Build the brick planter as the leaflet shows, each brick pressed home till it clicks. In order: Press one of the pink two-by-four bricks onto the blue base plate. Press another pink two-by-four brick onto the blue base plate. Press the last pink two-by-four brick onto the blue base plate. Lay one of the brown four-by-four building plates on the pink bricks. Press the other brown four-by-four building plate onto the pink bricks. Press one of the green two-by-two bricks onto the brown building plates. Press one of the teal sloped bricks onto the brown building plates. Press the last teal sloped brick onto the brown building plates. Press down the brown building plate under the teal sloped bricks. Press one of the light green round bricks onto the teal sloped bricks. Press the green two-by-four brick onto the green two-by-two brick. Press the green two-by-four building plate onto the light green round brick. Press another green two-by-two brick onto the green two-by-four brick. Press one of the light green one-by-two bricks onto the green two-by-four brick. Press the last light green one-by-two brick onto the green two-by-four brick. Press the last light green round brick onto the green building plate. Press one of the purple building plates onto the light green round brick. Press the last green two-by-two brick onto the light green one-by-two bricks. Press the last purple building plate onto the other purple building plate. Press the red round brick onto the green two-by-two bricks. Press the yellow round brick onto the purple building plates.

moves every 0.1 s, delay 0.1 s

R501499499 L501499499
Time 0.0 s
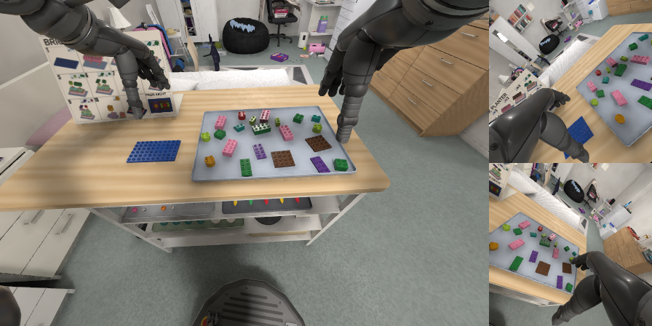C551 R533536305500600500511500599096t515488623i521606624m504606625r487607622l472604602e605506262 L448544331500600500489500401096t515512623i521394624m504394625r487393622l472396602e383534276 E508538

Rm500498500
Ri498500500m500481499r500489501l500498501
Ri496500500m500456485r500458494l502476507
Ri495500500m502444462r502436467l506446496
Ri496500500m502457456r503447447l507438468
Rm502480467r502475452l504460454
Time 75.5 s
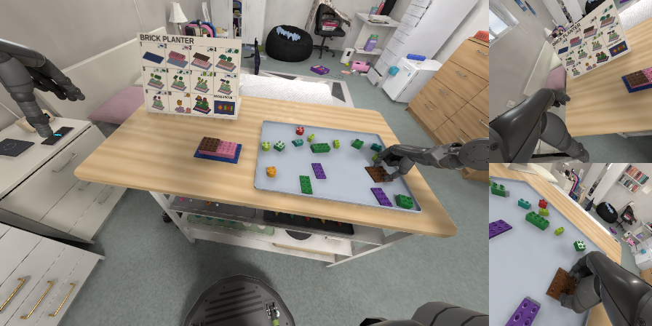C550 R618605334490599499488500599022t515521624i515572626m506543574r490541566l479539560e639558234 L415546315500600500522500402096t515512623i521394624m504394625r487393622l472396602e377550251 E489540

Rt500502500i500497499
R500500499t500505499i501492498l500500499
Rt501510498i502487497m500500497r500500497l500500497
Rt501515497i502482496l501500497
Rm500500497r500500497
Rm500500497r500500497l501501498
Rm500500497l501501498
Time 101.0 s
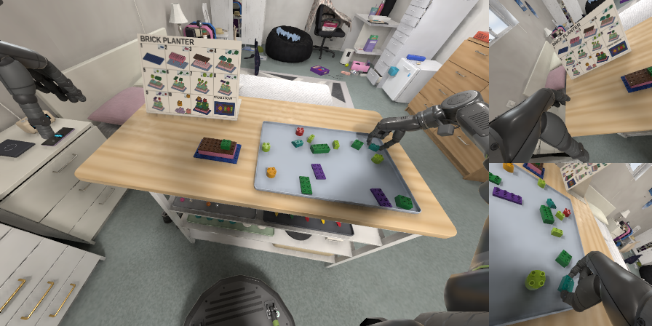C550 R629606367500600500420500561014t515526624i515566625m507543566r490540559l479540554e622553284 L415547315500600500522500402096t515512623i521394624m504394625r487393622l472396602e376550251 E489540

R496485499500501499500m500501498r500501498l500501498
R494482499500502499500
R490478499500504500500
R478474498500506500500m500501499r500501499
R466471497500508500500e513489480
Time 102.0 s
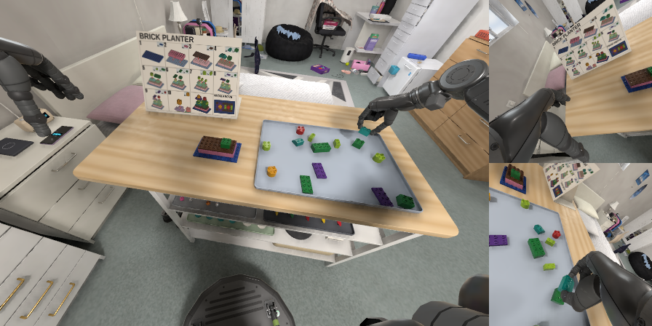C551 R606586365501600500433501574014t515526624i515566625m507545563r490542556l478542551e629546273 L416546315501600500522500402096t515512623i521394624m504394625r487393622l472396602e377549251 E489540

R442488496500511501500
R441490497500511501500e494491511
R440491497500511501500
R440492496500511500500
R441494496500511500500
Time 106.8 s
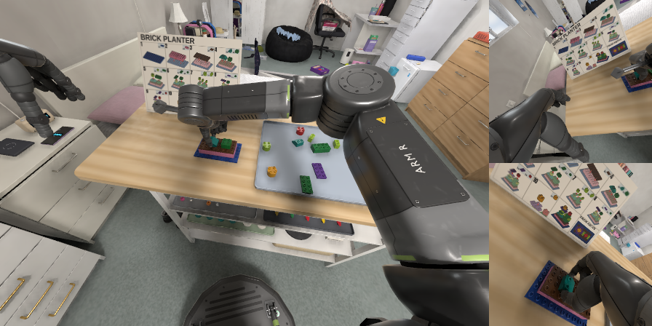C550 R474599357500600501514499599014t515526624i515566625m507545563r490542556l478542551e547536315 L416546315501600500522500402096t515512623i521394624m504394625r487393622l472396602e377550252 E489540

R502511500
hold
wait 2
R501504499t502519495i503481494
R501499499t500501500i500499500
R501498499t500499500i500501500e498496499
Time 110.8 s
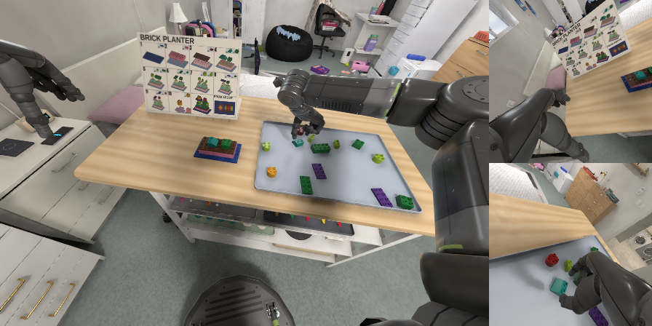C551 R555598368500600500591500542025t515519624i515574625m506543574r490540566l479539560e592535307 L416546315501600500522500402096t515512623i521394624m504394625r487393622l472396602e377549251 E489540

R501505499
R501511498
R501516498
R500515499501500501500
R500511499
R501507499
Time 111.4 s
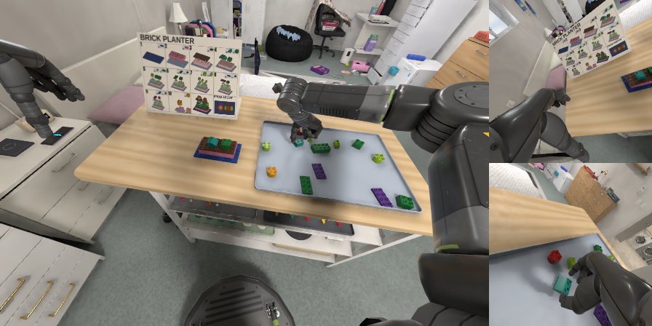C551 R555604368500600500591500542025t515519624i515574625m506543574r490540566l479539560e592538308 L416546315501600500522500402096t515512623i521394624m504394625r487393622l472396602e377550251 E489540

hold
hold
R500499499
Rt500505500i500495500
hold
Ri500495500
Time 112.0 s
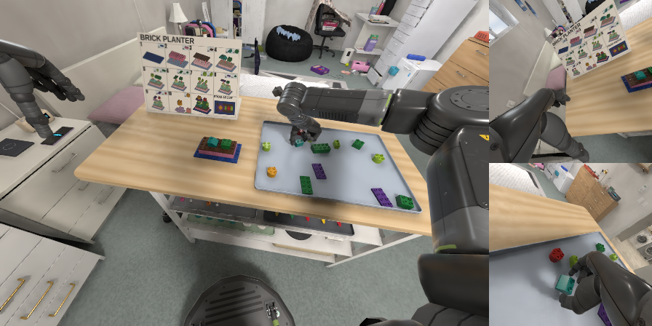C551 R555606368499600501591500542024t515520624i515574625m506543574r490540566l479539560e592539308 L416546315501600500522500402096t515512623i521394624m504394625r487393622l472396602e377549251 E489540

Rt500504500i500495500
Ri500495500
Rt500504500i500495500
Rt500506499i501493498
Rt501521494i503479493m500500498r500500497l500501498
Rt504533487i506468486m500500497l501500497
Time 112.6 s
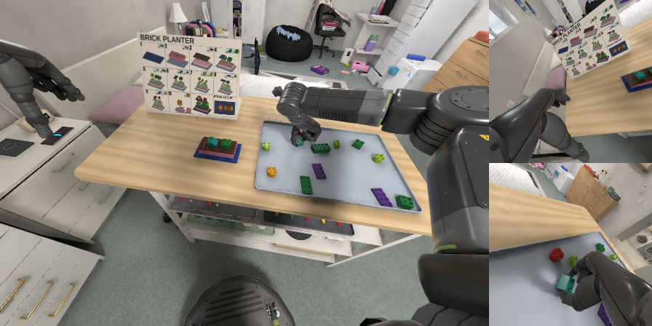C551 R555606368499600501591500542016t515525624i515567625m506543574r490540566l479539560e592539308 L416546315501600500522500402096t515512623i521394624m504394625r487393622l472396602e377550251 E489540

Rt504536485i506466485m500500497
Rt504537485i507465484m500500497r500500497l501501497
Rt504536485m500500497l501500497
Rm500500497r500500497
Rm500500497r500500497l500500498
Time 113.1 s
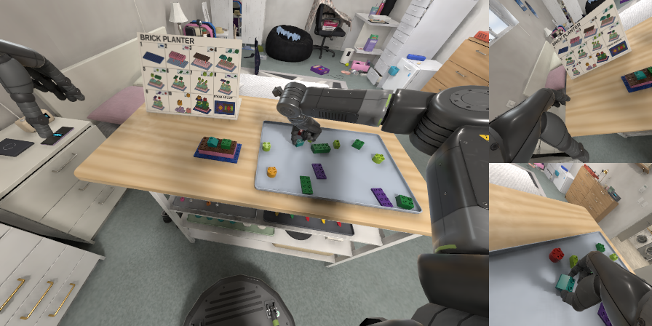C551 R555606368499600500591500542013t515527624i515567625m506543569r491540561l479540555e592539308 L416546315501600500522500402096t515512623i521394624m504394625r487393622l472396602e377549251 E489540

hold
R500498499m500500497r499501497l500500498
R500495499
R499491499m500500497l500501498
R496485499500498500500
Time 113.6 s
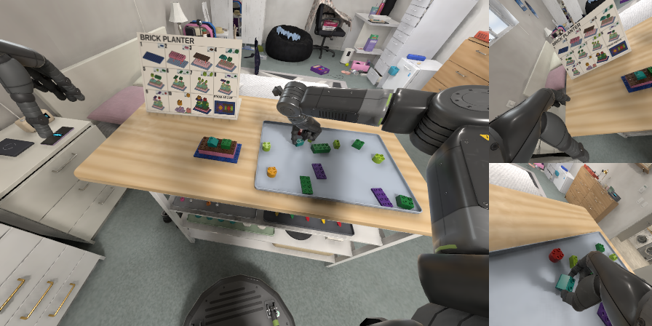C551 R555605368499600500591500542013t515527624i515567625m506543565r490541558l479540552e592539308 L416546315501600500522500402096t515512623i521394624m504394625r487393622l472396602e377550251 E489540

R490481498500494500500m500501498r500501499
R477479497500490500500e491487502
R465478496500487500500r500501499l500501499
R453479495500484500500
R447482494500483500500
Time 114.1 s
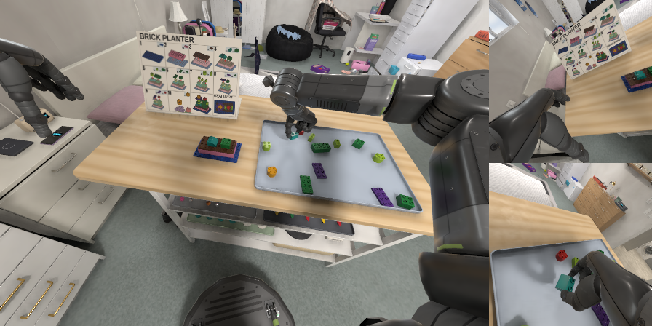C551 R545595366499600500584500554014t515527624i515567625m506544563r490542556l478541551e589534308 L416546314501600500522500402096t515512623i521394624m504394625r487393622l472396602e377549251 E489540

R444486493500482500500m500501500r500502499e469490509
R444488493500483500500
R444489494500483500500
R444492494500482500500
R443494494500482500500e464497506
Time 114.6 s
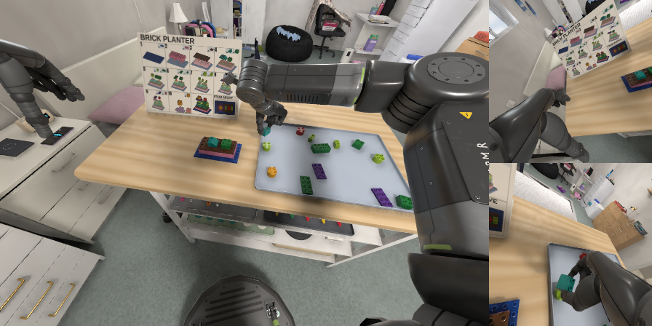C551 R517590363500600500564500577014t515527624i515567625m506545563r490543555l478542550e575530312 L416546315501600500522500402096t515512623i521394624m504394625r487393622l472396602e377549251 E489540

R444494493500483501500e465496504
R444495493500483501500
R444497493500482501500
R444498494501482501500
R446500494501483500500e463503499
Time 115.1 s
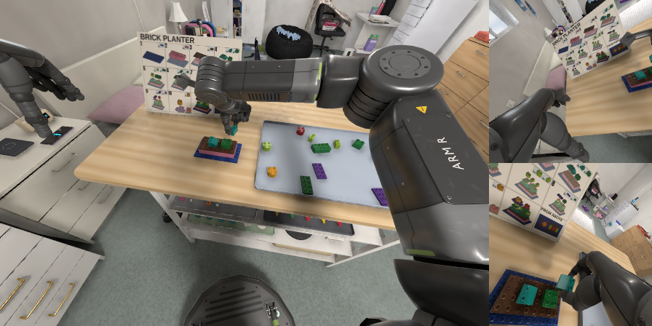C551 R489588360500600499538501593014t515527624i515567625m506545563r490543555l478542550e557530314 L416546315501600500522500402096t515512623i521394624m504394625r487393622l472396602e377549251 E489540

R452502494500485500500e464503498
R459504495500487501500
R472506497500490501500
R483507498501493501500
R493505498
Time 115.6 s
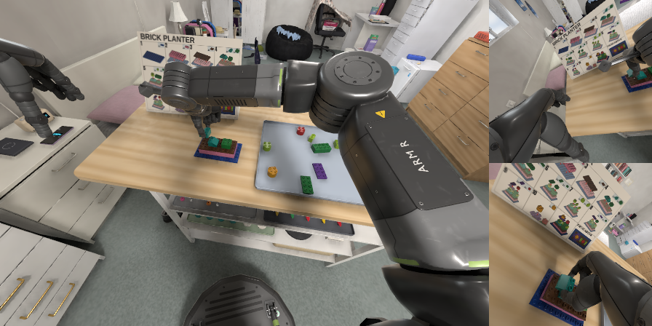C551 R468590357500600499516501599014t515527624i515567625m506545563r490543555l478542550e542532313 L416546315501600500522500402096t515512623i521394624m504394625r487393622l472396602e378549251 E489540

hold
hold
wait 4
R502498499
R503498499
hold
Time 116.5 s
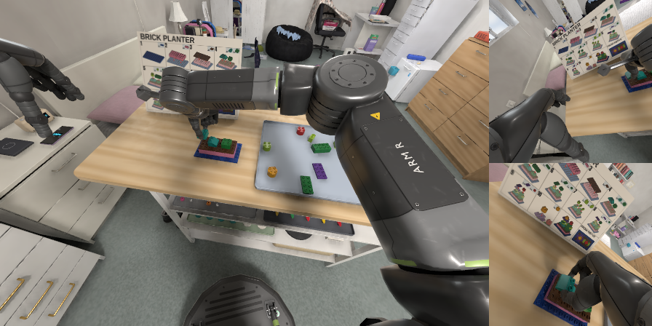C551 R467591357500600500515500599014t515527624i515567625m506545563r490543555l478542550e541533313 L416546315501600500522500402096t515512623i521394624m504394625r487393622l472396602e378549251 E489540

R502499500
R501499500
hold
hold
R501500499
R501503499
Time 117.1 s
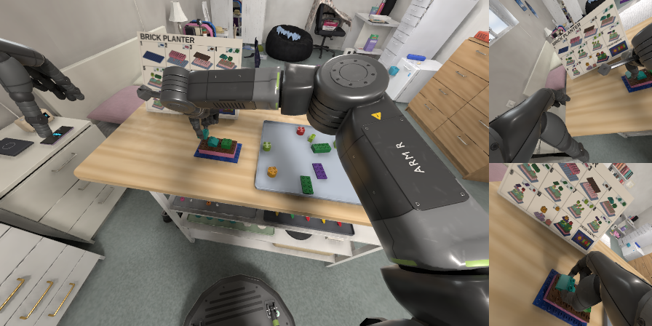C551 R467591357500600500515500599014t515527624i515567625m506545563r490543555l478542550e541533313 L416546315501600500522500402096t515512623i521394624m504394625r487393622l472396602e378549251 E489540

R501508499
R501511499
R501512499
R501509499
R503505499
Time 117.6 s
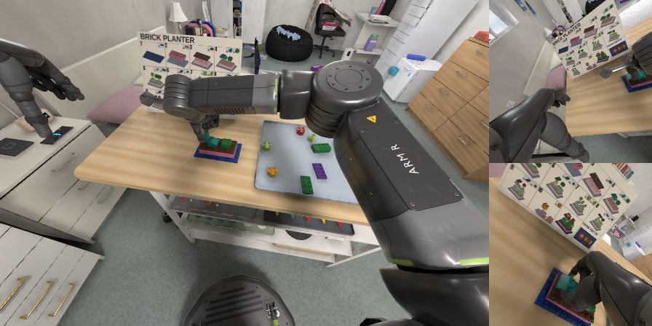C551 R467595357500600500515500599014t515527624i515567625m506545563r490543555l478542550e541535313 L416546315501600500522500402096t515512623i521394624m504394625r487393622l472396602e378549251 E489540

R503502499
R503502499
R502503499
R501505499
R501507499
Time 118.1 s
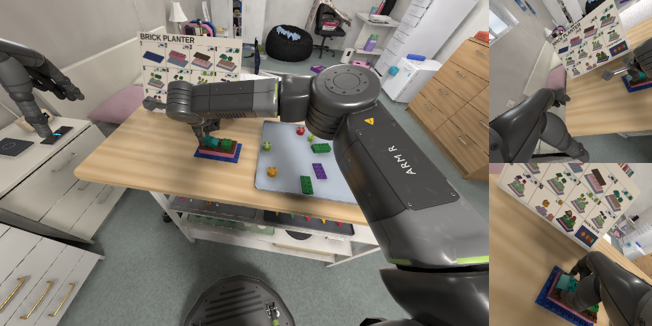C551 R468598357500600500515500599014t515527624i515567625m506545563r490543555l478542550e541537314 L416546315501600500522500402096t515512623i521394624m504394625r487393622l472396602e378549251 E489540

R501510499t503536485
R501511499
hold
hold
R502503499t501519494i503481494e500497499
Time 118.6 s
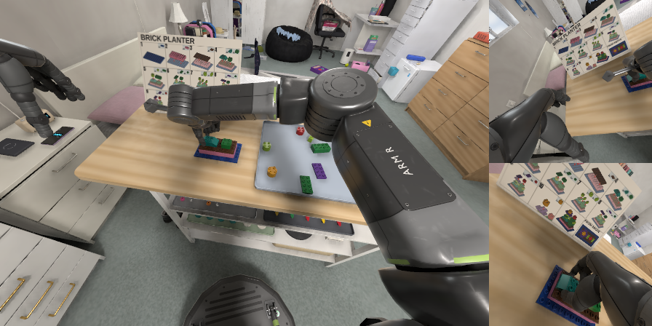C550 R468599358499600501515499599014t515527624i515567625m506545563r490543555l478542550e541538315 L416546315501600500522500402096t515512623i521394624m504394625r487393622l472396602e377550252 E489540

R502498499t501500500i500499500
R501497499t500499500i500501500
Rt500499500i500502500
R501497498t500499500i500502500
R502495499t500498500i500502500
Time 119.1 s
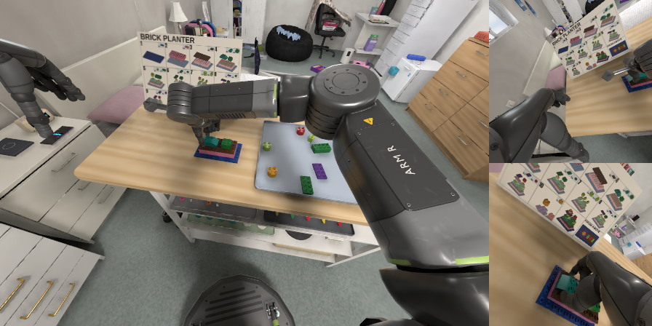C551 R468599357500600500515500599018t515524624i515569625m506545563r490543555l478542550e541536314 L416546315501600500522500402096t515512623i521394624m504394625r487393622l472396602e378549251 E489540

R506491499500500502500t500491500i500508500m500499504r500498504l501498502
R510489498500500504500i500509500m500498507l500498505
R515492497501500505500t500494500i500506500m500498507r500498507l500499504
R517496497501499506500m500499507r500500504l500499506
R516499497501499505500m500500505r500500502
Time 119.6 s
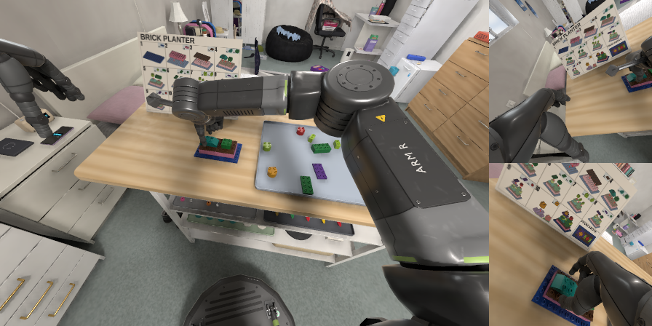C551 R471596357496600500515500599029t515516624i514578625m506543569r490541560l478540554e547535314 L416546315501600500522500402096t515512623i521394624m504394625r487393622l472396602e378549251 E489540

R512499497501500504500r500500502l501499504
R507499498
R503499499500500501500r500500502
R501499499r500500502
hold
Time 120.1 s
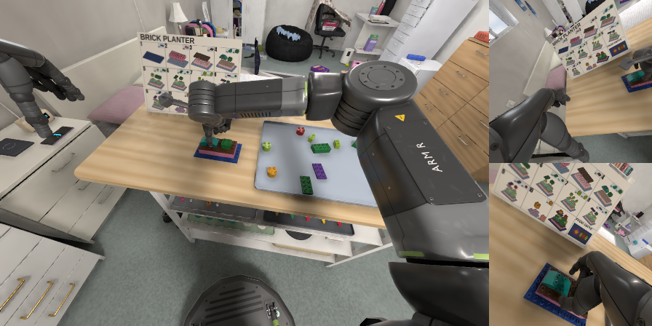C551 R475596356490599502514500599030t515516624i514578625m506543574r490541564l479539559e554535315 L416546315501600500522500402096t515512623i521394624m504394625r487393622l472396602e377549251 E489540

hold
R501504499r500499501
R500509499
R500511499m500500501
R501508500
hold
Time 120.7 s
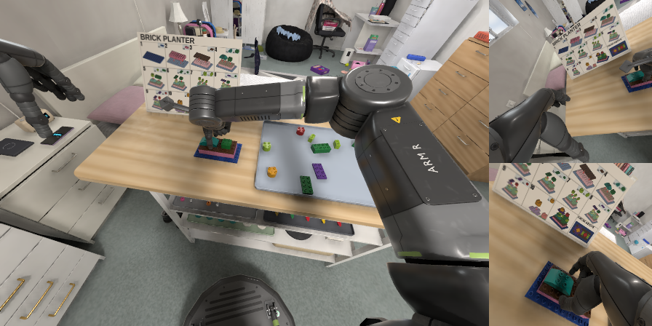C551 R475599356490599501514500599030t515516624i514578625m506543574r490540566l479539559e554537315 L416546315501600500522500402096t515512623i521394624m504394625r487393622l472396602e377549251 E489540

R501500499500501501500
R501499499
Rt500505500i500495500
hold
Ri500495500
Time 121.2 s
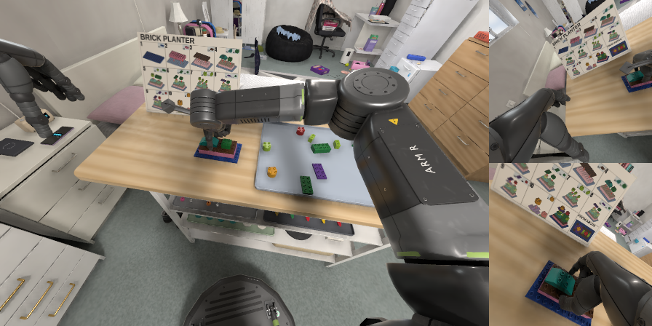C551 R475600356489599501515500599029t515517624i515577625m506543575r490540566l479539559e554538316 L416546315501600500522500402096t515512623i521394624m504394625r487393622l472396602e377549251 E489540

Rt500504500i500495500
Rt500504500i500494500
Rt500504500
Rt500505500i500493500
Rt500505500i500493500
Rt500502500i501498500
Rt500505499i501492498m500500499
Rt501510498i502487497m500500497r500500497l500501498
Rt501514497i502484496l501500497
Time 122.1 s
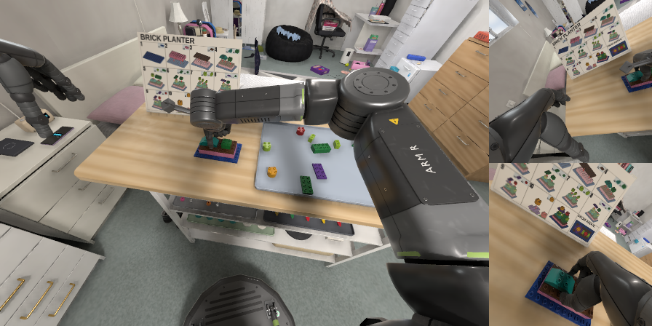C551 R475600356489599502515500599020t515522625i515572626m506543574r490540566l479539559e554537316 L416546315501600500522500402096t515512623i521394624m504394625r487393622l472396602e377549251 E489540

Rm500500497
Rm500500497r500500497l501500497
Rm500500497
Rm500500497r500500497l500500498
Rm500500497r500500497l500500498
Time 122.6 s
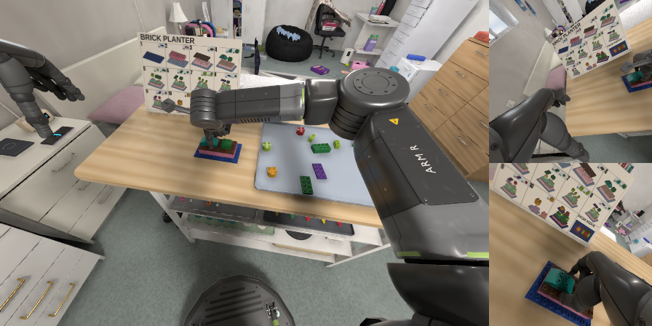C551 R475600356489599501515500599020t515522625i515571626m507543569r491540561l479539555e554537316 L416546315501600500522500402096t515512623i521394624m504394625r487393622l472396602e377549251 E489540

hold
R501503499m500500497r500501497l500501498
R501507499
R501511498503500499500m500500497e496501500
R501515497505500498500m500501498r499501499l500501499e496502500
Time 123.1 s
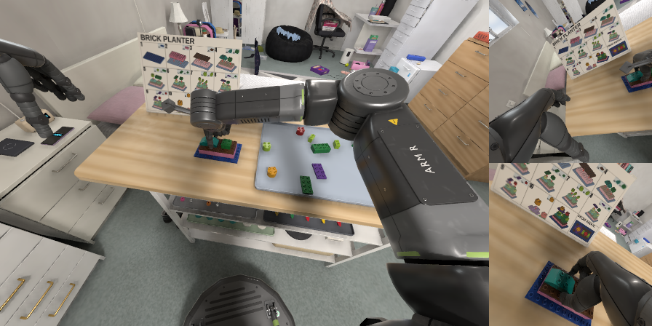C550 R475600357489599502515500599021t515522625i515571626m507543565r491541557l479540552e554538316 L416546315501600500522500402096t515512623i521394624m504394625r487393622l472396602e377550251 E489540

R501516498
R501517499
R502517501496500500500m500501499r500501499l500501499
R502517502491499501500
R502516502488499501500
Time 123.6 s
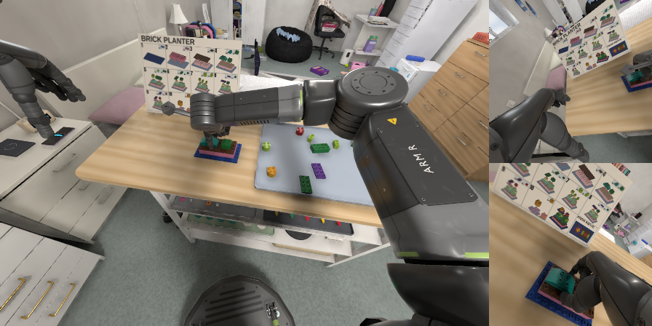C550 R474600357489599503515499599021t515522624i514571626m507545563r490542556l478541551e553537317 L415546315501600500522500402096t515512623i521394624m504394625r487393622l472396602e377550252 E489540

R502516501488499501500
R501516499491499501500
R501516496495499500500
R500516494500500498500
R500516494503500498500
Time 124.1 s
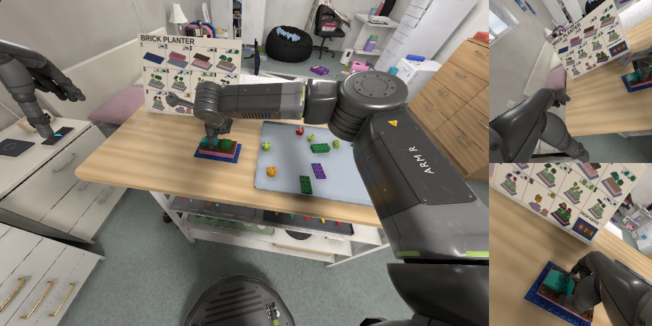C550 R475600358487599494514507599023t515518625i515568624m507545563r490542556l478542551e554539317 L415546315501600500522500402096t515512623i521394624m504394625r487393622l472396602e377550252 E489540

R500516494502500498500
hold
hold
hold
R501507496500500499500t501514497i502489498m500500501l500500501
R501499496502500499500t501507498i501496499m500499505r500499504l501499503
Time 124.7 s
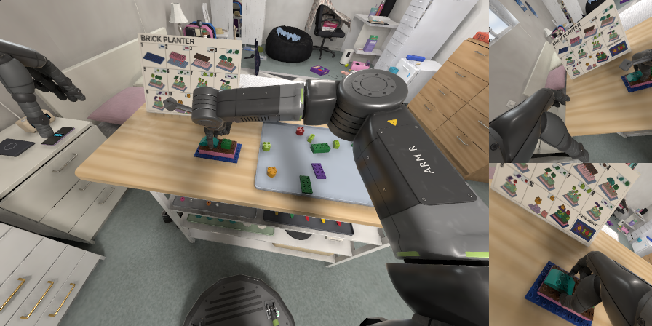C550 R475600358488599499514503599022t515520625i515570625m507545562r490542556l478542551e553538317 L416546315501600500522500402096t515512623i521394624m504394625r487393622l472396602e377550252 E489540

R500497497502500499500t500499499i500504500m500498510r500498508l501498507
R501495498t500495500i500506500m500500508l500498505
R501489497t500494500i500507500m500500506l500499503e500491498
R504484498t500498500i500502500m500500503r500500502l500500502
R514480498501499500500t500501500i500499500r500500502
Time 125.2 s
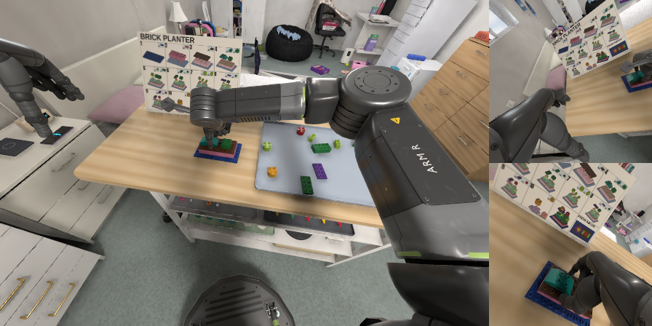C551 R475598356489599501514500599027t515518624i515576625m507544572r490540564l478540557e554536315 L416546315501600500522500402096t515512623i521394624m504394625r487393622l472396602e378549251 E489540

R528479498500497499500r500500502
R544481498500495499500t500502500l500500501
R555486497500495499500i500499500e555493491
R560491496500495499500e558495487
R562494495500494499500l501499501e560498482
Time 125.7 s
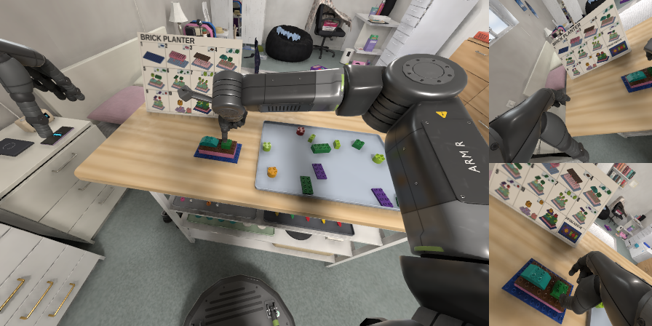C551 R490590356490600502509499600025t515519624i515575625m507543574r490540566l478540559e570531313 L416546315501600500522500402096t515512623i521394624m504394625r487393622l472396602e377549251 E489540

R562496495500494498500e560501478
R562497496500494498500e556505475
R562499496500495499500e555508471
R561499496500495499500
R562501495500494499500
